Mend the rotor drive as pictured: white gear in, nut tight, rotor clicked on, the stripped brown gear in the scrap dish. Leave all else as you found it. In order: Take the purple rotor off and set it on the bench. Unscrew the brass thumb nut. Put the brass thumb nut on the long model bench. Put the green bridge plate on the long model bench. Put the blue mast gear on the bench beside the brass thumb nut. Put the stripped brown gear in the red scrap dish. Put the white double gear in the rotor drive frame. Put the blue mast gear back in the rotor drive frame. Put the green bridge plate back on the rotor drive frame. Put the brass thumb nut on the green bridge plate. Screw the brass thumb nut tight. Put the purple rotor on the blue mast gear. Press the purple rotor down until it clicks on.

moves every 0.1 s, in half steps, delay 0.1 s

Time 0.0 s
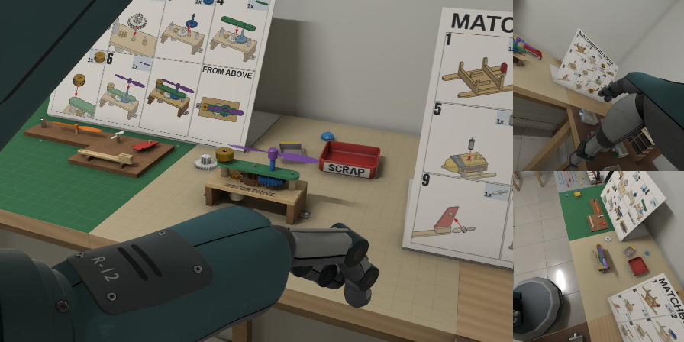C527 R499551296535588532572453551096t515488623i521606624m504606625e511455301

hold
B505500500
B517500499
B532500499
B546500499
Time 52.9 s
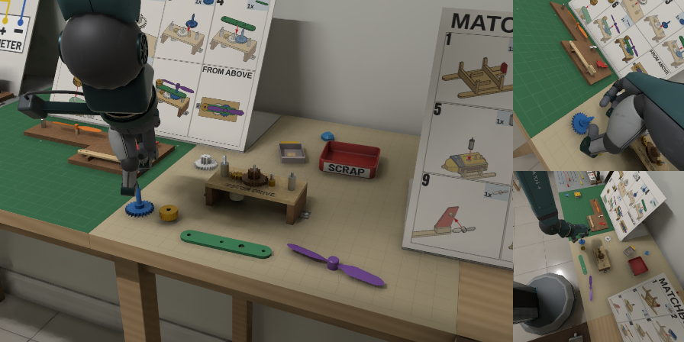C527 R460578395501600500505500600021t517522606i517573608m506544574e463437367

R550476506500514500500t500501500i500496500
R568492507500518502500t499498500i500498500
R581498510500520500500t499502499i500497499m500500498
R589500511500522500500t499500500i500499500m501500500
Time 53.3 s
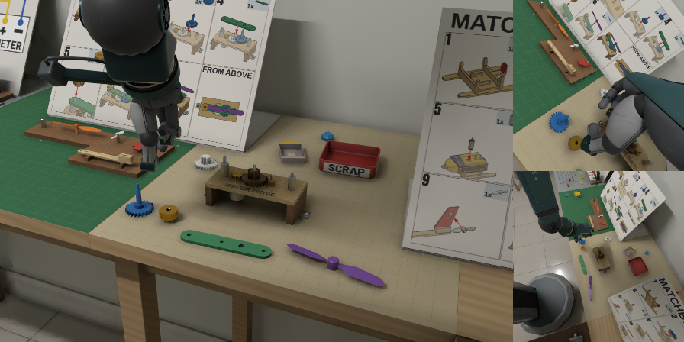C527 R470572396500600500514500599018t517523606i517568608m506544574e469431367

R594500509500522500500t500503500i500497499m500500499
R594500509500522500500t501503501i500501501m500500501
R582500508500518500500t501501500i500499500
R566500505500514500500t501502500i500502500
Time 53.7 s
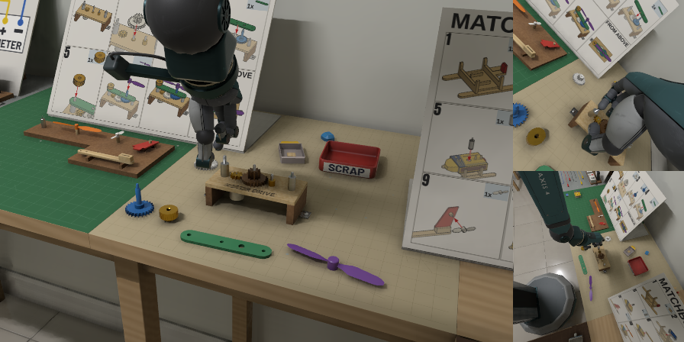C527 R488572398499600500529500596015t516525606i517566607m506544573e482431364

R548500504500510500500t500501500i500501500
R534502503500508500500
R518520501
R508536499
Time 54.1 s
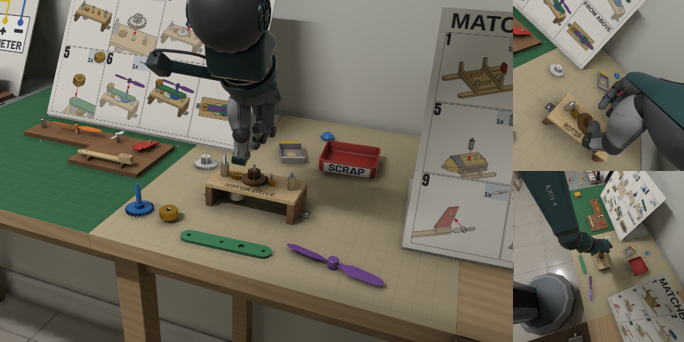C527 R498572400499600500537500593014t517527606i517567608m506544574e488432362

R502538498
R502526500
R500516500
R500510498
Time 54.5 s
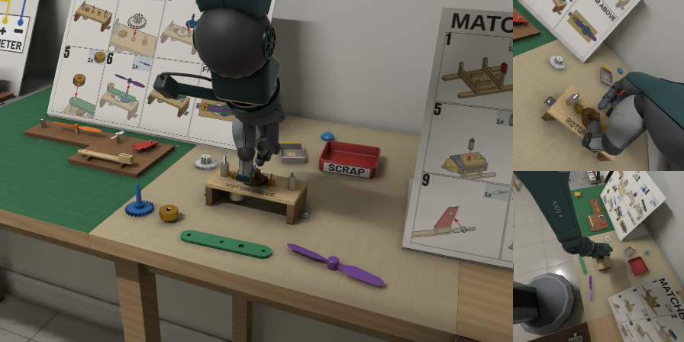C527 R499579400499600500537500593014t517527606i517567608m506544574e489438362

R500506500
hold
hold
Rt500505500i500495500
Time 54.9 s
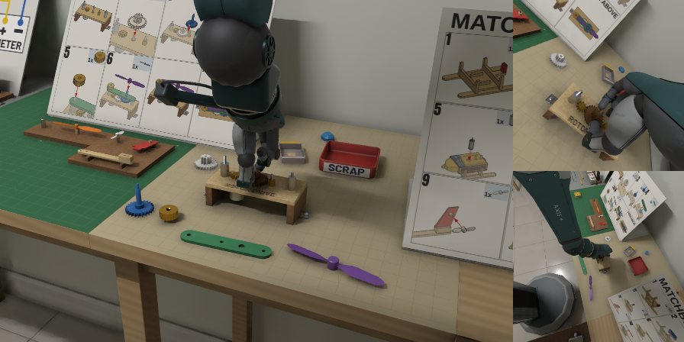C527 R499580400499600500537500593014t517527606i517567608m506544574e489440362

hold
hold
Ri501495500
Ri501495500
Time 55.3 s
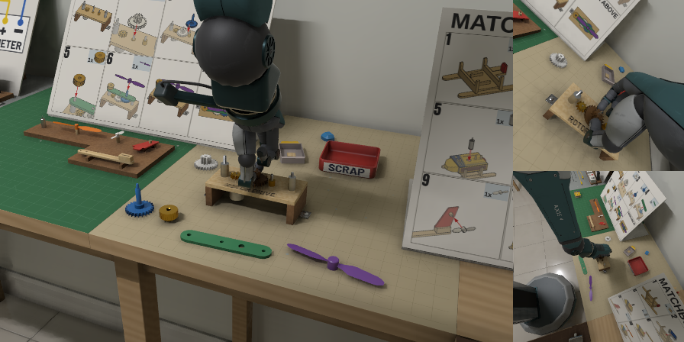C527 R499580399499600500537500593007t517531607i518563608m506544574e489440362

Rt501502500i501495500
Rt501499499i500499499
Rt500501498i500498498m500500499
Rt500503497i500496497m500500497
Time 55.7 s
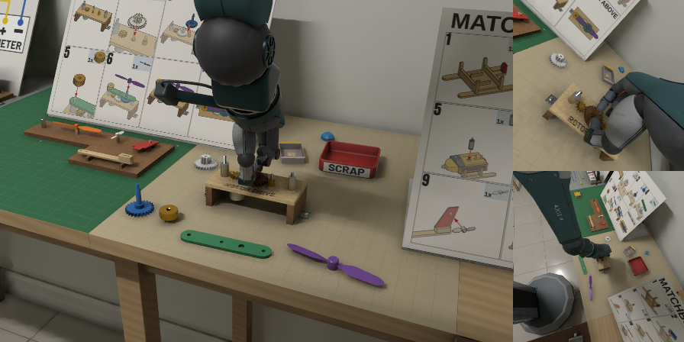C527 R499580400499600500537500593006t518531606i518560608m506544574e489440362

Rt500504498
Rt500505499i501494498m500500497
Rt500503499m500500497
Rt500501500i501496499m500500497
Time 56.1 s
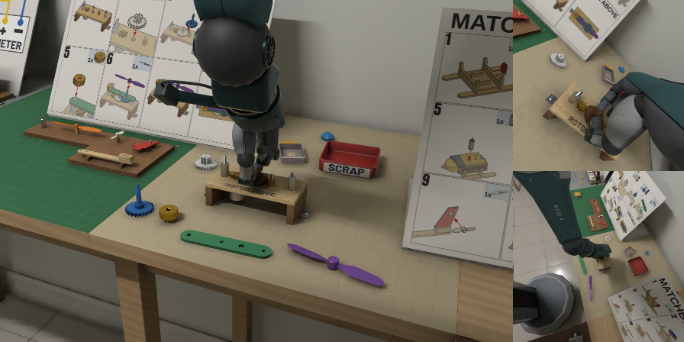C527 R499580400499600500537500593004t518533606i518560608m506544571e489440362

Rm500500497
Rm500500497
hold
R500496500
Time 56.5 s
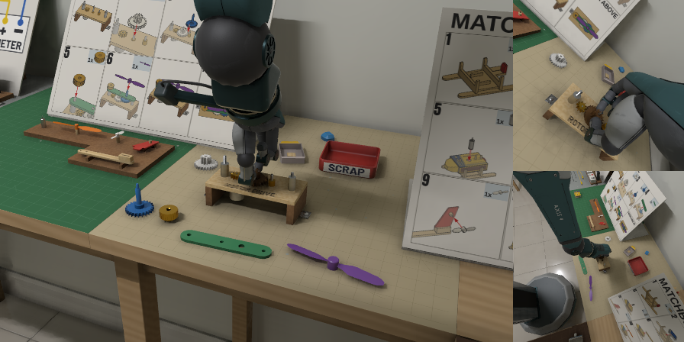C527 R499580400499600500537500593004t518533606i518560608m506544567e489440362

R500492500
R500486500
R500478500
R500466500
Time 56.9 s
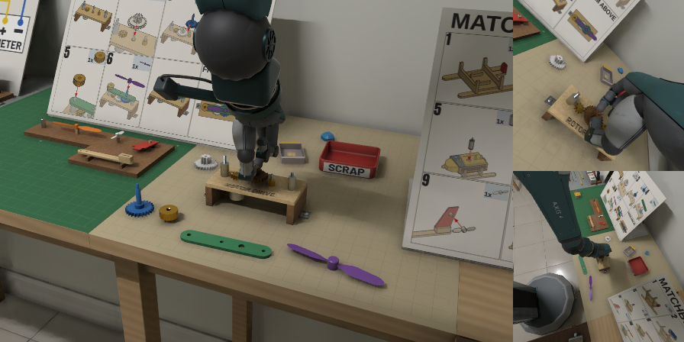C527 R499578400499600500537500593004t518533606i518560608m506544566e489438362

R500458498
R500460498
R502468502
R513482511500504502500
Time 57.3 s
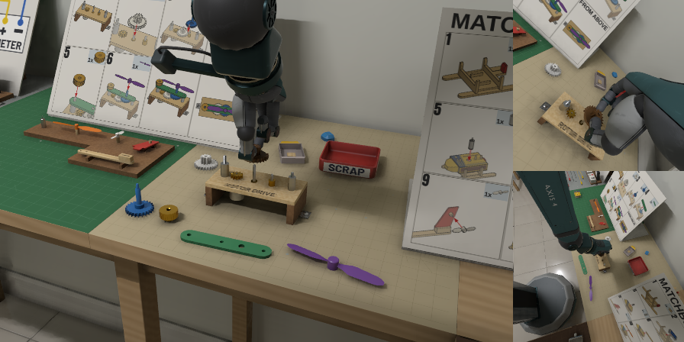C527 R499570399499600500537500593004t518533606i518560608m506544566e489431362

R526494522500508504500
R547498540500512504500
R566500551500516506500
R581500563499520508500
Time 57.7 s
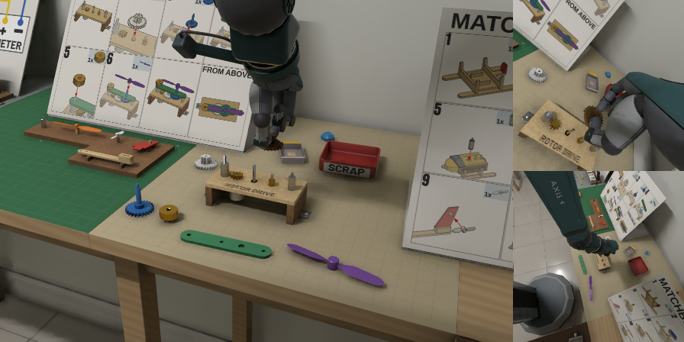C527 R506569405497600500543501590004t518532606i518560608m506544566e491429361

R587500567501522508500
R591498569501522508500i501495497
R589498567501520508500t500502499m500501498
R580498558502518506500t500503499i501494497
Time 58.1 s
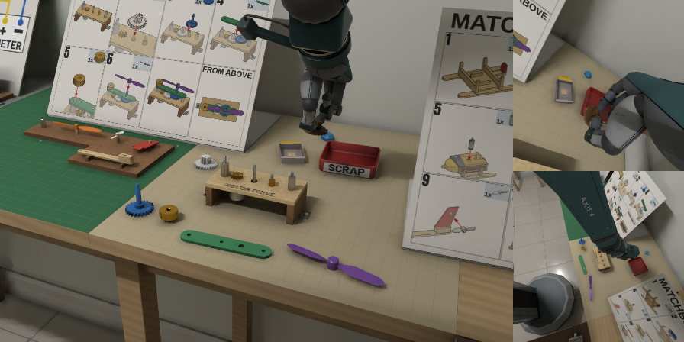C527 R524569420490600501556505582004t518532606i519560608m506544566e496436358

R565502547502514504500t500503498m500501498
R546518534502510504500t500504498m500501498
R530532522502506502500
R517538509i501494496
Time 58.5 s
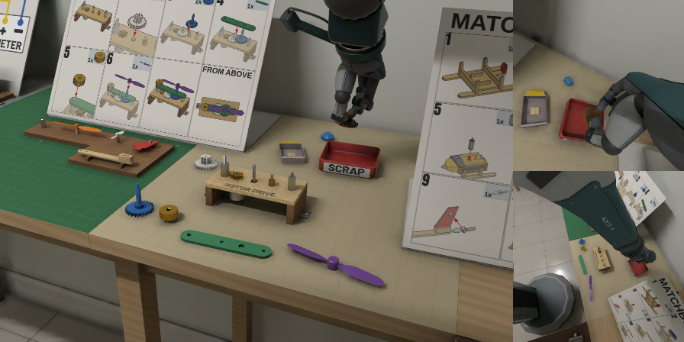C527 R535571429486599502564507577005t518533606i519560608m506545563e500447356

R506532502
R500524498t500503499i501494497
R500516498t500501499i500496498
Rt500500499i500497498m500499502
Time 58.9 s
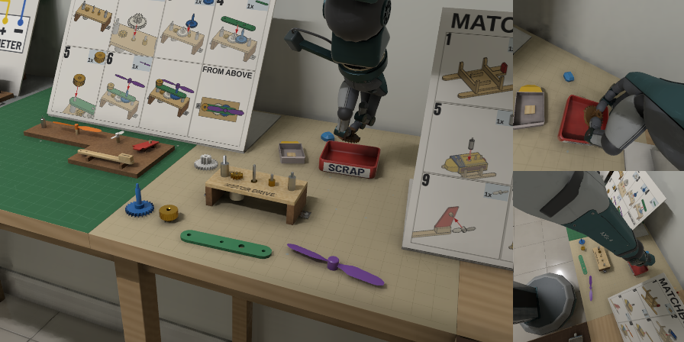C527 R537577430487599503564507576005t518532606i519560608m506545563e499457354

Rm500499503
hold
R500500500500500500500
R500502502
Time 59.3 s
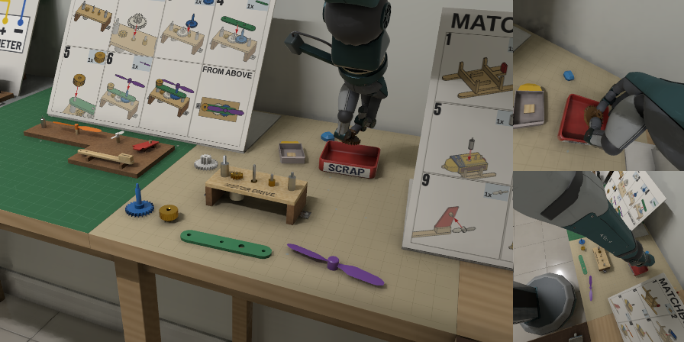C527 R537578429487599503564506576005t518532606i518560607m506544565e499458353

R496516504
R492528505
R492536503
R498532502
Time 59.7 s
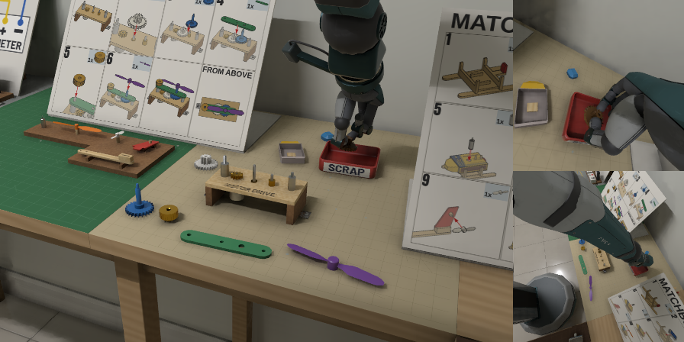C527 R536582430486599503564507577005t518532606i518560607m506544566e498462353

R500526500500500500500
R500516500i500498499m500500501
R500508500i500499500
R500502500t500499500i500501500m500500499
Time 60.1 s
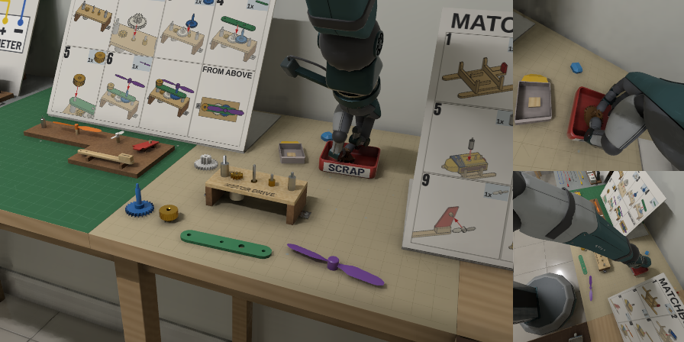C527 R535586430486599503564507577005t518532606i518560607m506544566e496471350

Rt500496501i500503500m500500499
R500500500t500495502i500504500
Rt500497500
Rt500500499i500503500m500499504
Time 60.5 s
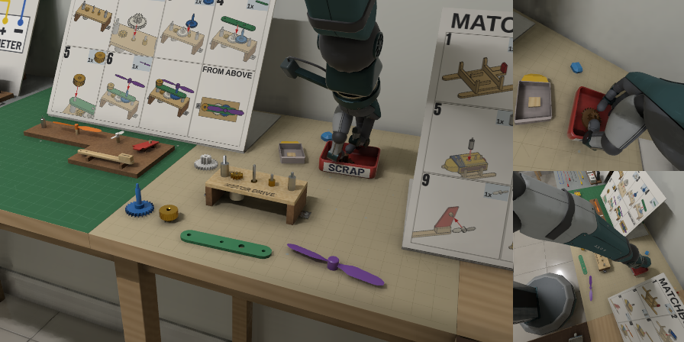C527 R535587430486599503564507577011t518528607i518563608m506544565e496471349

Rt500501499m500500506
Ri499501500m500500506
Rm500500505
hold
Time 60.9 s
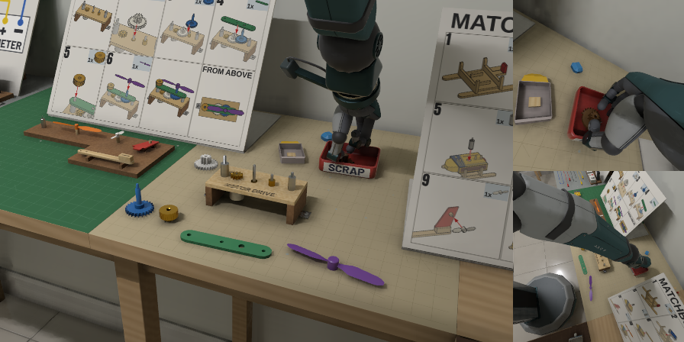C527 R535587430486599503564507577011t518528606i518565608m506544571e496471349

hold
R500494500m500500501
R500484500
R500472500
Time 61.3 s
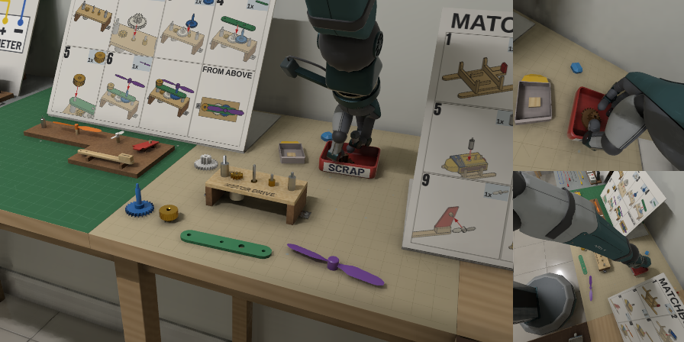C527 R535586430486599503564507577011t518528606i517565608m506543574e496471350

R500464500t499494500i499506500
R500452500t498488502i499513500
R498444500t498488502
R484448499498496500500t498492501
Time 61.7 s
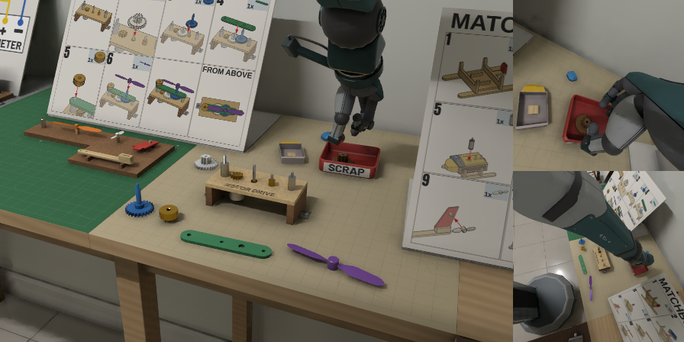C527 R535577430486599503564506577023t517521607i517574608m506544574e498460353

R466462499498490498500
R444480500498486496500t500499499
R424494498500480494500
R406500497500476494500
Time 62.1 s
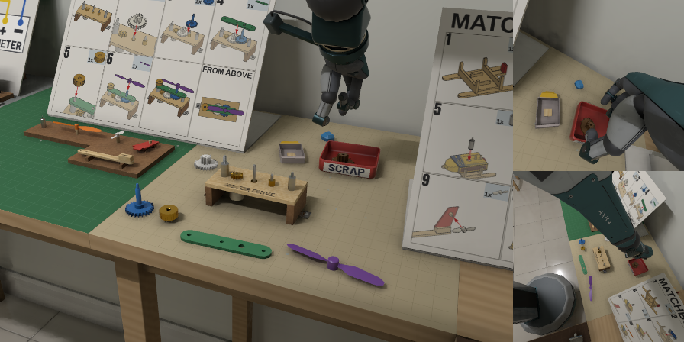C527 R527571430488599502558505581030t515515607i516578608m506544574e497447357

R396500498498474494500
R392500500498472494500
R390500499500472494500
R390500497500472494500
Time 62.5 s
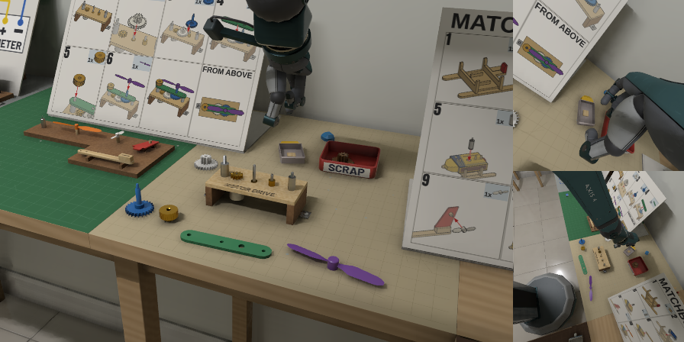C527 R506571429494600500542503591030t516515607i516578608m506544574e488441362

R394500498500472494500
R406500499500474494500
R424504498500480496500
R444522500500486496500
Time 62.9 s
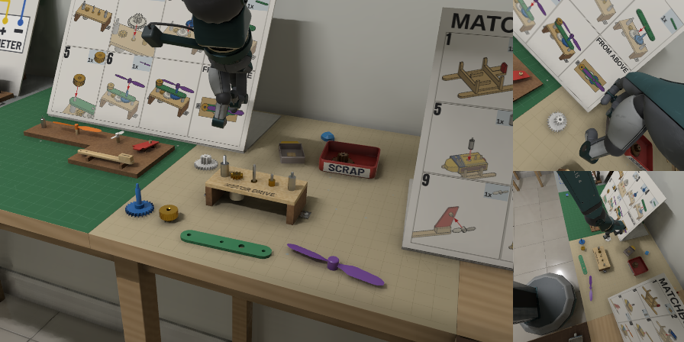C527 R487571429499600500524501597030t516515607i516578608m506544574e478438365

R462544499500490498500
R478554498
R492548499
R498538500
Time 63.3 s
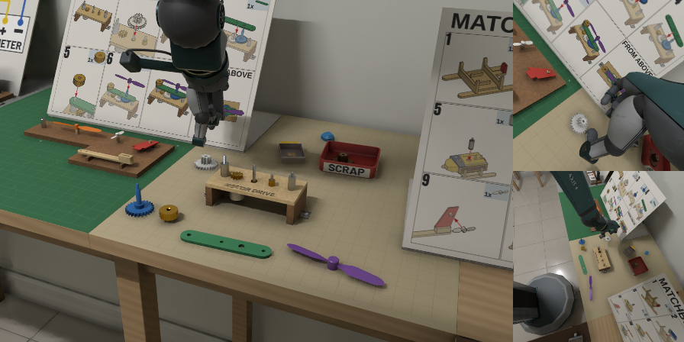C527 R480579429500600499518501598030t516515607i516578608m506544574e473444366

R500526500
R500516500
R500510500
R500506500
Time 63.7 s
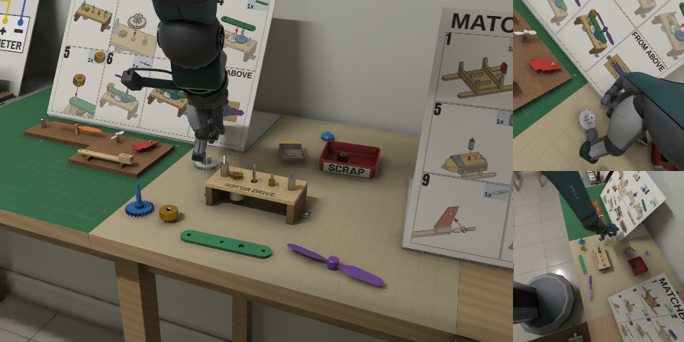C527 R480584429500600500518500598030t516515607i516578608m506544574e472451365

hold
hold
hold
R500512502
R498524502
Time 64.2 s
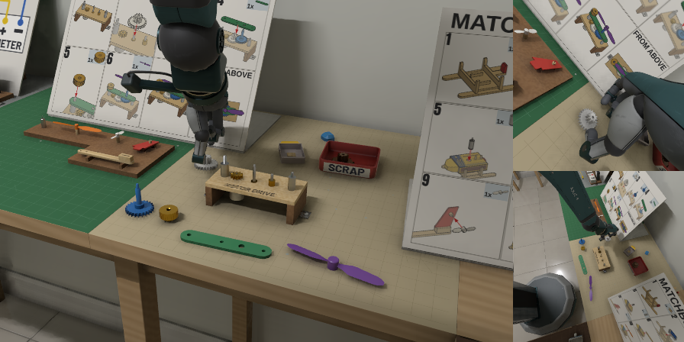C527 R480585429500600500518500598030t516515607i516578608m506544574e472452365

R498526502
R500522500
R500514500
R500510500
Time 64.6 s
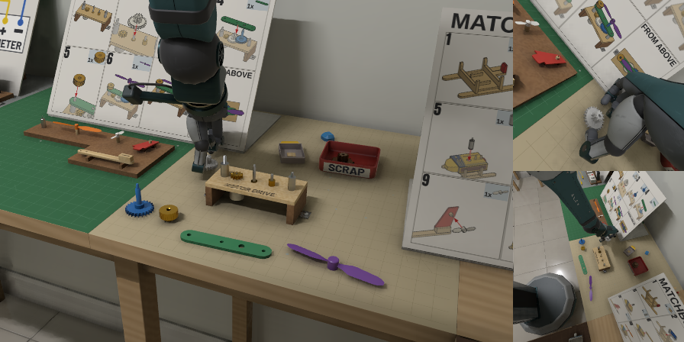C527 R480590429500600500518500598030t516515607i516578608m506544574e472457363

R500504502
hold
Ri499500500
Rt501505499i500495500
hold
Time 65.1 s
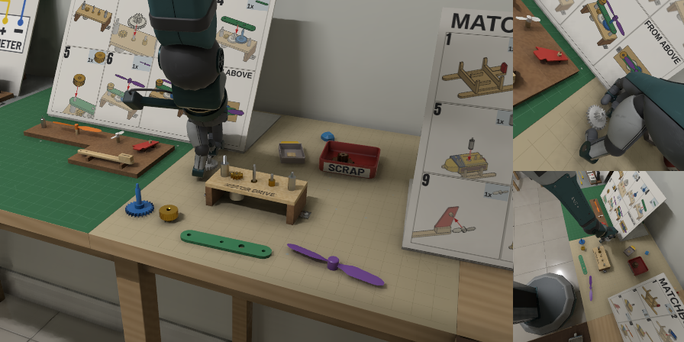C527 R480591429500600500518500598030t516515607i516578608m506544574e472459363

Ri501495500
Rt500504500i500495500
Ri501495500
Ri500495500
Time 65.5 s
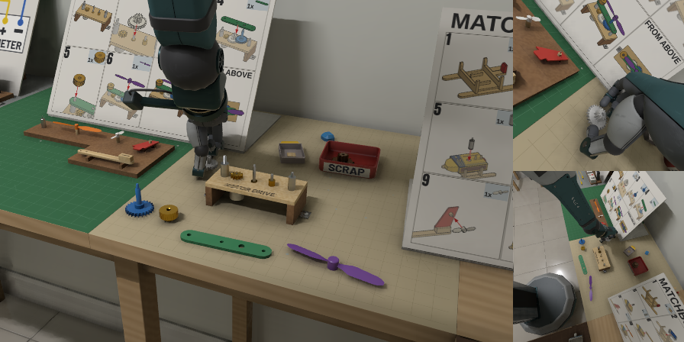C527 R480591429500600500518500598022t517520606i517573608m506544574e472459363

Rt500498500i500499500
Rt500501500i500498499m500500499
Rt500502499m500500497
Rt501504499i501496499
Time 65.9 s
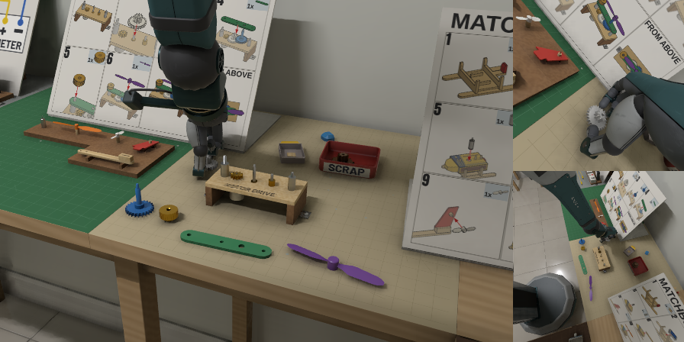C527 R480591429500600500518500598021t516520606i517570608m506544574e472459363

Rm500500497
Rt501504499i501495499m500500497
Rt500504499m500500497
R500498500m500500497
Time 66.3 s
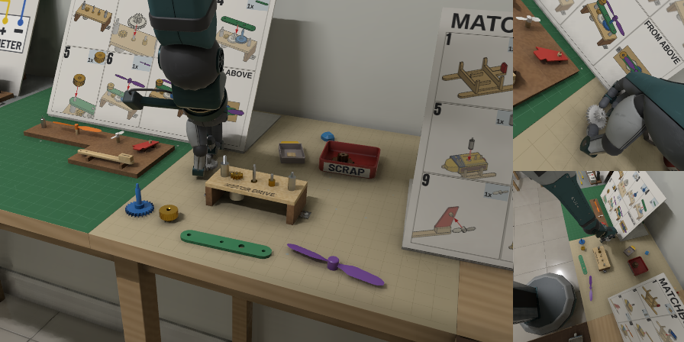C527 R480591429500600500518500598020t517522607i517570607m506544570e472459363

R500492500
R500480500m500500497
R500466500
R500448500
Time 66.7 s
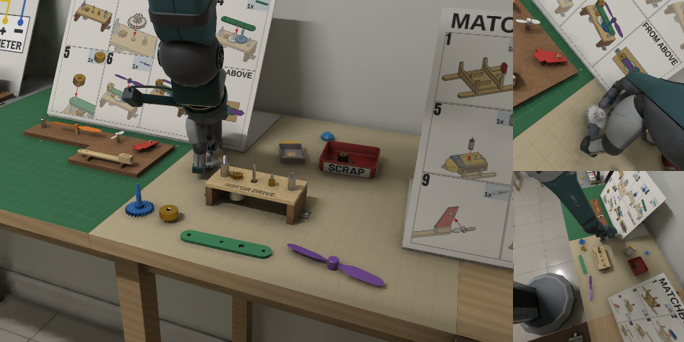C527 R480589429500600500518500598020t517522607i517570608m506544567e472456364

R500426500m500501498
R504422494
R514438481500502500500
R525462462500506500500
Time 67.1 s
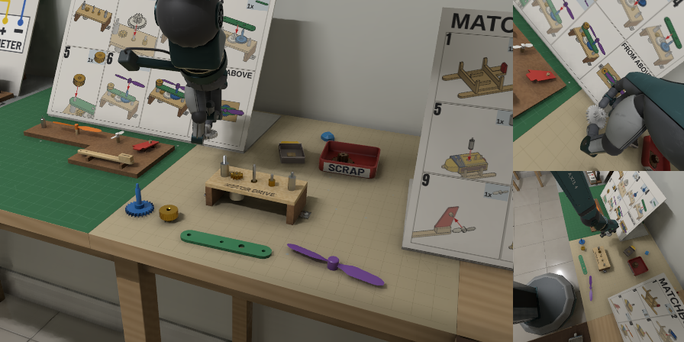C527 R480576429500600500518500598020t517522607i517570608m506545564e473442366

R539482443500510500500
R550496426498512500500
R557502414498516500500
R557500418500516500500
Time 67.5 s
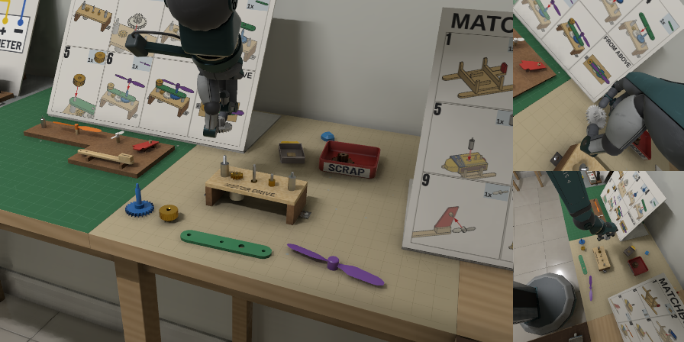C527 R487571418500600500524500597020t517522607i517570608m506545564e478433365

R548500427500514500500
R538504447500510500500
R527514462498508500500
R518518477
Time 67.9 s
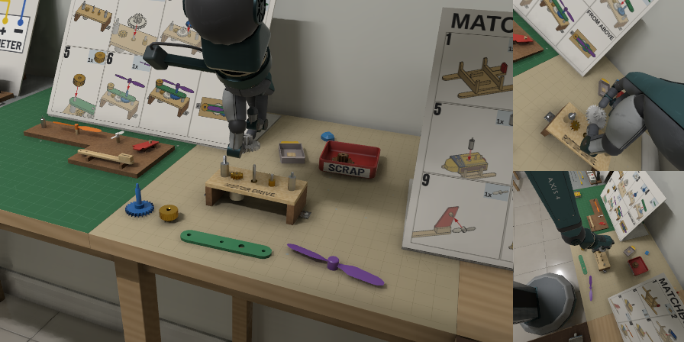C527 R497571403500600501534499594020t517522607i517570608m506545564e486431362

R509514489500502500500
R504508496
hold
hold
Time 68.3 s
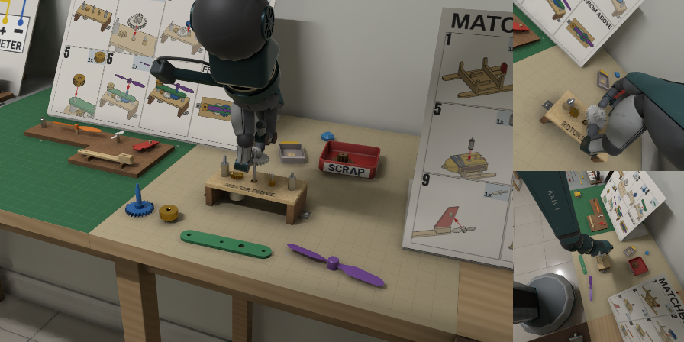C527 R499574400500600500536500593020t517522607i517570608m506545564e488434362

hold
R500502500
R500506500498502502500
R498510500
R500512500
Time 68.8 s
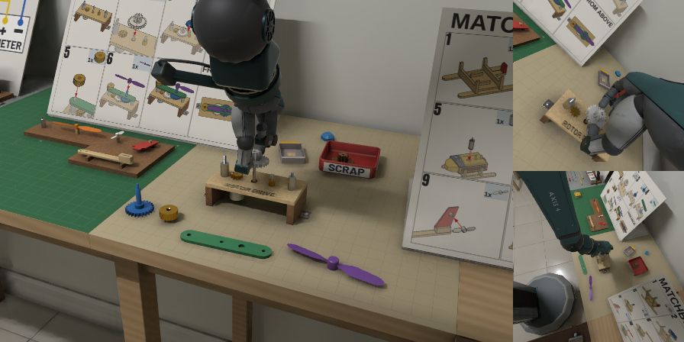C527 R499575400499600499537501593020t517522607i517570608m506545564e488434362

R500512500
R500512500
R500512500
R500512500
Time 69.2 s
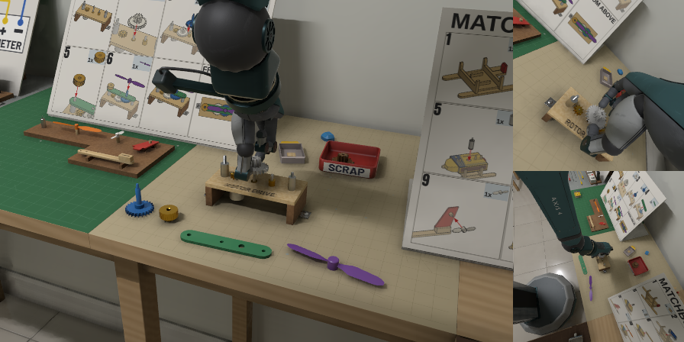C527 R499577400499600499537501593020t517522607i517570608m506545564e488437362

R500512500
R500512500
R500512500
R500512500m500500499
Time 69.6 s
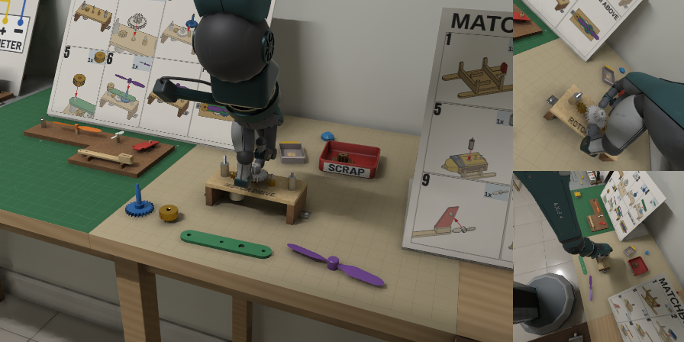C527 R499580400499600499537501593020t517522607i517570608m506545564e488439362

R500508500t500502499i500498499
Rt500499500i500501500m500500501
Rt500497500i500503500m500500501
Rt499495500i500505500
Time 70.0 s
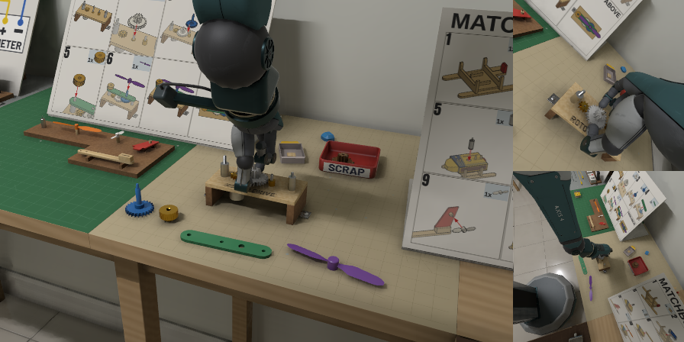C527 R499581400499600499537501593021t517522607i517570608m507545564e488441362

Rt499495500i499507500m500499503
Rm500500506
Rm500499507
Rm500500506
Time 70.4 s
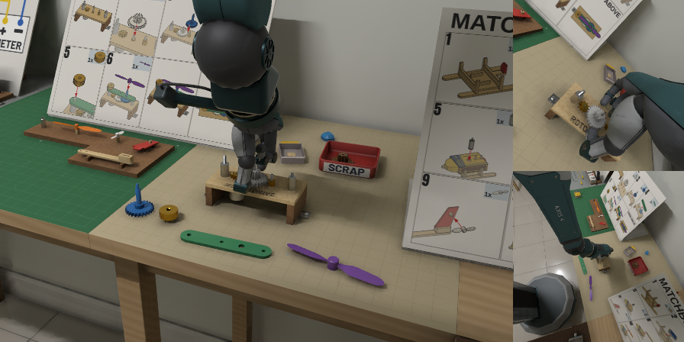C527 R499581400499600499537501593029t516516607i516577608m506544568e488441362

Rm500500504
Rm500500503
hold
hold
R500492500
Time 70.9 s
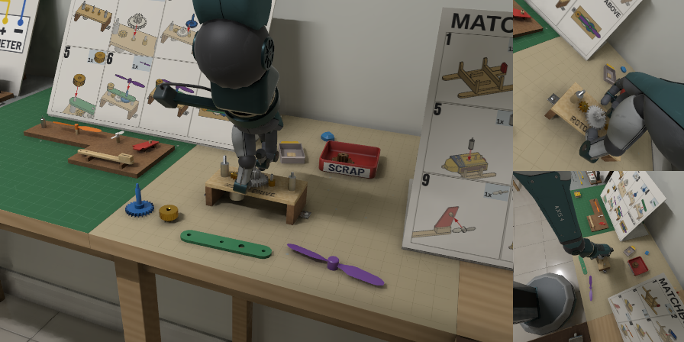C527 R499581400499600499537501593029t516516607i516578608m506544574e488441362

R500482500
R500470500
R498462500t500499500
R486460497500498500500
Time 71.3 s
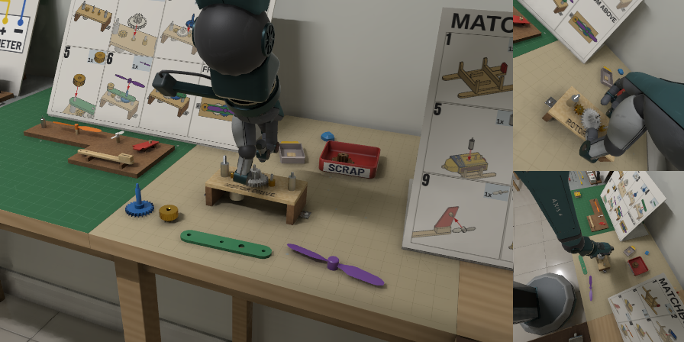C527 R499577400499600500537501593029t516516607i516578608m506544574e488437362

R472464496500494500500
R452478494500488500500
R434492493500484500500
R420500492500482500500
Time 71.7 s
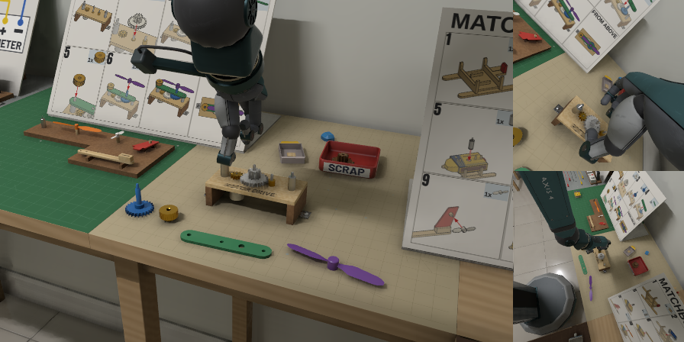C527 R492571399500600500531500595030t516515607i516578608m506544574e485430363

R411502489500480500500
R407500489500478500500
R407500489500478500500
R420500492500482500500
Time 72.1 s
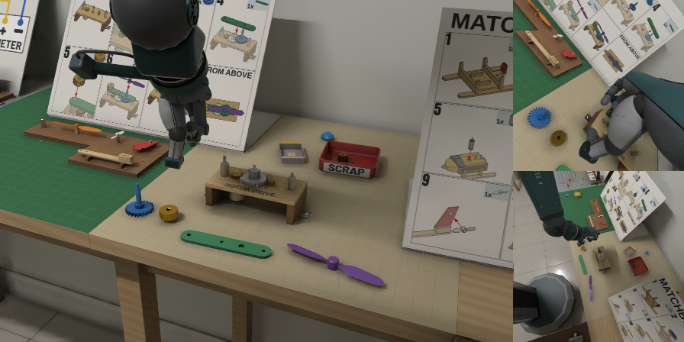C527 R474571397500600500517500599030t516515607i516578608m506544574e474430366

R435504491500486500500
R452520494500488500500
R466536495500492500500
R482536499
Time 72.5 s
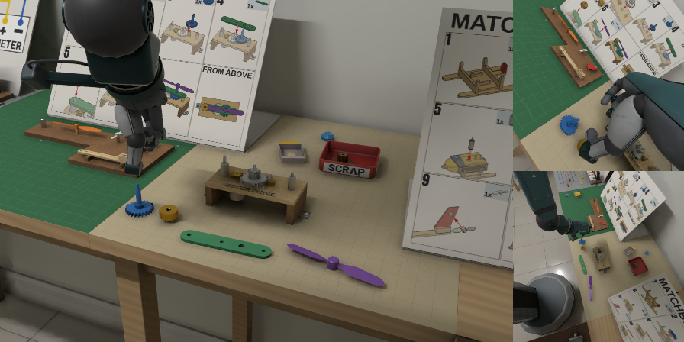C527 R462573395501600500506500600030t516515607i516578608m506544574e464431367

R492526499
R498516500
R498510500
hold
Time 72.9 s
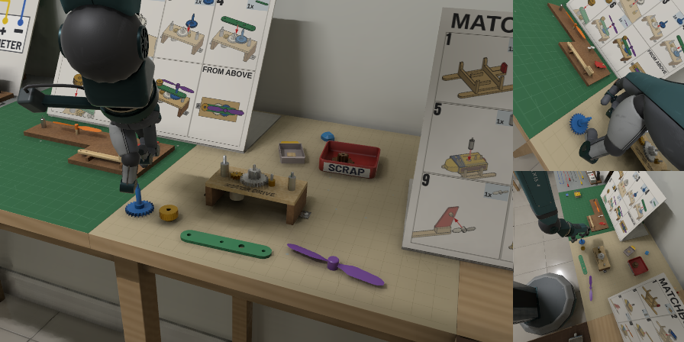C527 R461579395500600500506500600030t516515607i516578608m506544574e463437367

R500502500
hold
hold
R500516498500500500500
R498534498
